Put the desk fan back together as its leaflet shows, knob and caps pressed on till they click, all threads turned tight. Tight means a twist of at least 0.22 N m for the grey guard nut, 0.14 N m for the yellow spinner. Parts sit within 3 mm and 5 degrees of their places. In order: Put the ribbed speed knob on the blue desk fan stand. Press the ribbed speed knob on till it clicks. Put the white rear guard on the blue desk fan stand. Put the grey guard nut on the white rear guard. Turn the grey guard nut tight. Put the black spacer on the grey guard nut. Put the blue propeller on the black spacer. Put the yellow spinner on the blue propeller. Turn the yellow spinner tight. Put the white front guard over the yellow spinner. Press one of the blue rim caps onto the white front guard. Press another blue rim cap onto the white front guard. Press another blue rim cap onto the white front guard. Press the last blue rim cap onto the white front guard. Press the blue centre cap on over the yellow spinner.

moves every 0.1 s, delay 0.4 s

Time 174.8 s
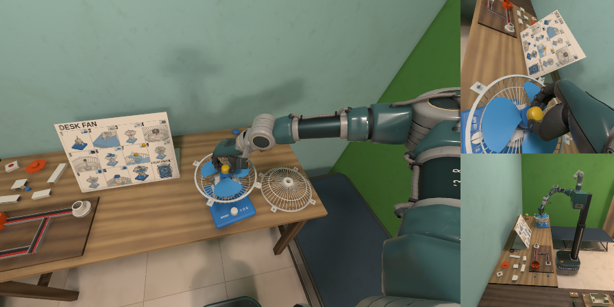C549 R498632347500600499413500549022t514529624i523565625m506567625r490543556l478542551e592555310

R500502498499551499500t503514496i499495499m500488496
R500502497499553499500t503515496i499494499
R500502497499553498500t502516495m499488495e458514521
R500503497499553498500t501515495
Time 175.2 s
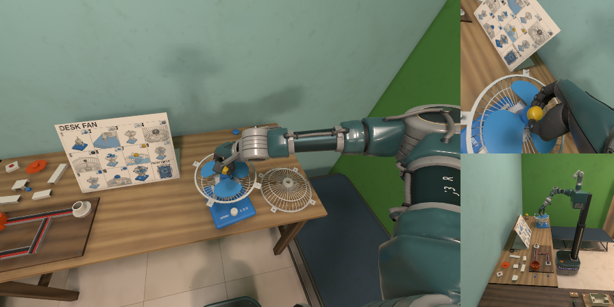C549 R498631348499600500459500591022t515529624i523566625m506567625r490543556l478542551e590561312

R500502497499542498500
R501502496499523498500
hold
hold
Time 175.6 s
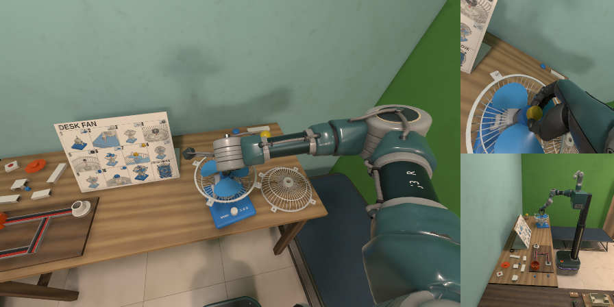C549 R498631347499600501530499596022t516529624i523566625m506566624r490543556l478542551e575566319

hold
R501502496498499499500t500507498i499496499m500494498
R501502496498498499500t499500500i500499500m500499500e502497500
R501502496499495499500t500499500i500501500m500501500e504497499
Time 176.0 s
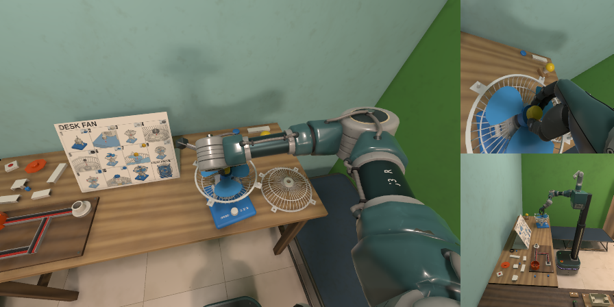C549 R498631347499600501541499591022t517529623i524566625m506566624r490543556l478542551e570569321

R500502497499491499500t499499500i500502500m500501500e508496498
R500501498499474499500t499498500i500502500m500502500
R500499500499455500500
R500498499500445500500e546484479
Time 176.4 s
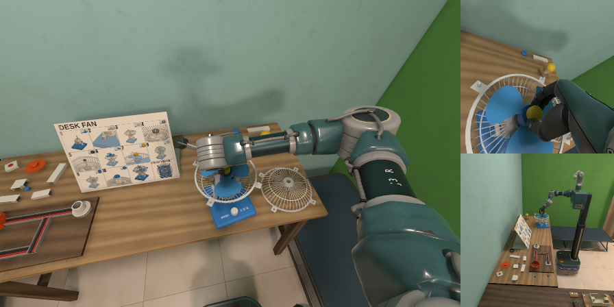C549 R498631347499600501538499593025t517528624i524567626m506568624r490543556l478542551e571567321

R500498499501443501500t500499500i500501500
R499498498501447501500t499498500r500500503l500500503
R499499499500451501500e522480487
R499499499501457501500r500500503
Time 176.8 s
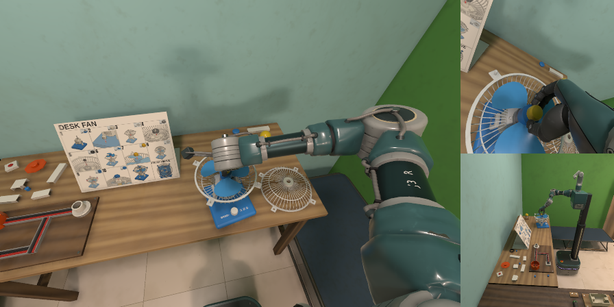C549 R498631348500600499487501599028t516526624i524570626m506569624r490543556l478542551e583564316

R499499500501464501500r500499502l500499501
R499500499501469501500l500499501
R499499500500470500500r500500502l500500501
R499499501501470500500t500499501r500500502l500500502e499506501
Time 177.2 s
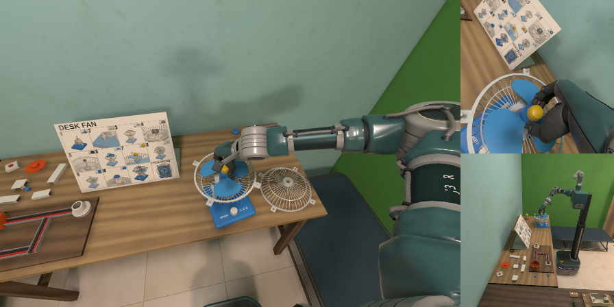C549 R498632347501600500426501568031t515525624i524570626m506570625r490543559l478542554e592556310

R499499501501469500500m501501501
R500500499500468500500r500500502l501498504
R499499498500464500500r500500502e493540503
R499500498500456500500
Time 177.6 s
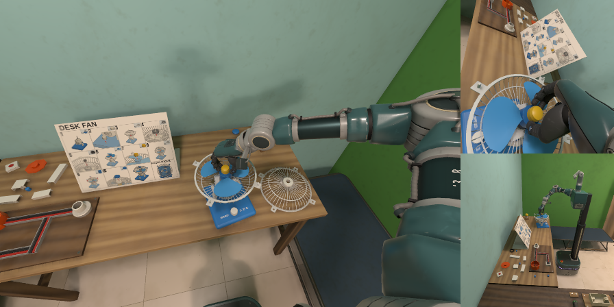C549 R498631348501600500405501530031t515524624i524570626m506570625r490542562l478541555e591553311

R499502498500448500500r500499501
R498500500501443500500r500499501
R497500499501442500500
R498499498501442499500r500499501e450501520
